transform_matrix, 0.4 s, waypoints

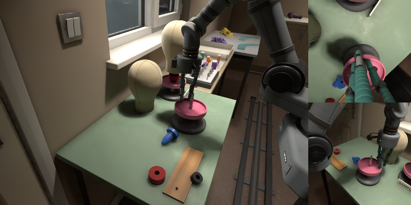R 515 -175 102, -1 1 -100, -26 -97 -1, 31. Camera 335 567 546, 34 -77 -54, -90 -43 4
matrix: 0.966 -0.260 -0.005 0.515 -0.260 -0.966 0.007 -0.175 -0.007 -0.005 -1.000 0.102; gripper: 0.031

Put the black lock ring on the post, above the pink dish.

matrix: 0.966 -0.259 -0.007 0.471 -0.259 -0.966 0.008 -0.129 -0.008 -0.006 -1.000 0.194
